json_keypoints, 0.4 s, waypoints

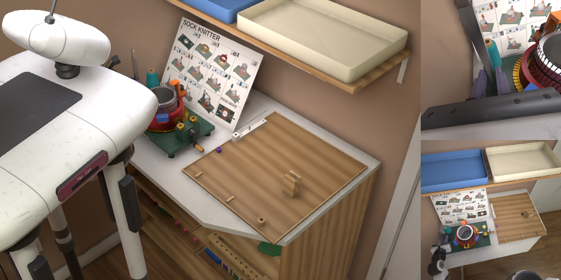R 693 311 131, 84 -22 -50, -25 -97 1, 19. Base. Camera -428 -785 1179, 62 42 -66, 55 -84 -2
{"arm": {"points": [592.2, 338.1, 190.3, 697.8, 330.1, 130.6, 687.9, 292.3, 130.9]}, "base": [0.0, 0.0, 0.000]}

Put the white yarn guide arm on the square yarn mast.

{"arm": {"points": [569.9, 344.2, 227.8, 677.3, 342.2, 168.2, 663.9, 291.8, 168.7]}, "base": [-0.5, -0.2, 0.000]}
